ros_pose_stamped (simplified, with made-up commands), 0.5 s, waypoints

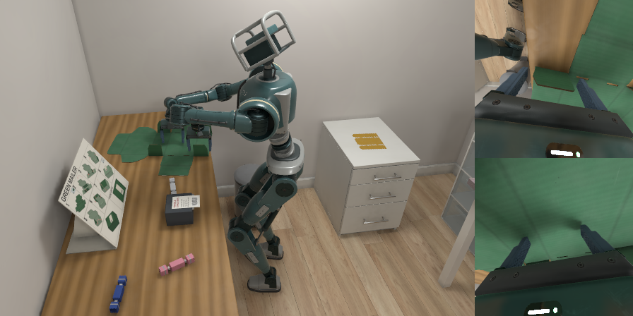R 544 -133 26, -4 27 -96, -99 -14 1, 99. L 369 -40 52, 0 0 -100, 99 13 0, 97. Base. Camera -89 1559 1119, 13 -81 -56, -99 -16 -1
right_pose: {position: {x: 0.5444, y: -0.1325, z: 0.0259}, orientation: {x: -0.746, y: 0.651, z: 0.105, w: 0.088}}
right_gripper: {position: 0.0994}
left_pose: {position: {x: 0.3693, y: -0.0399, z: 0.0522}, orientation: {x: 0.659, y: 0.752, z: -0.002, w: 0.000}}
left_gripper: {position: 0.0972}
base: {forward: 0.0000, left: 0.0000, turn_left: 0.000}

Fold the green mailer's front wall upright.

right_pose: {position: {x: 0.5447, y: -0.1345, z: 0.0039}, orientation: {x: -0.747, y: 0.651, z: 0.103, w: 0.087}}
left_pose: {position: {x: 0.3835, y: -0.0396, z: 0.0562}, orientation: {x: 0.658, y: 0.753, z: -0.002, w: 0.000}}
left_gripper: {position: 0.0906}
base: {forward: -0.0001, left: 0.0001, turn_left: 0.000}
